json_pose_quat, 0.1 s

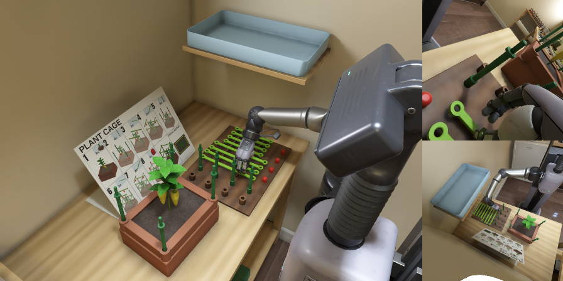R 404 -387 815, 0 0 -100, 0 100 0, 16, tips 13 25 105, 20 54 105, 5 54 105, -9 34 56. Base. Camera 87 392 1657, 39 -65 -65, -85 -52 1
{"arm": {"position": [0.404, -0.387, 0.815], "rotation": [0.001, -0.002, -1.000, 0.000], "gripper": 0.016, "thumb": [0.013, 0.025, 0.105], "index": [0.020, 0.054, 0.105], "middle": [0.005, 0.054, 0.105], "ring": [-0.009, 0.034, 0.056]}, "base": [0.000, 0.000, 0.000]}

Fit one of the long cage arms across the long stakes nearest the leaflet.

{"arm": {"position": [0.403, -0.386, 0.812], "rotation": [0.000, -0.002, -1.000, 0.000], "thumb": [0.012, 0.025, 0.105], "ring": [-0.009, 0.034, 0.055]}}
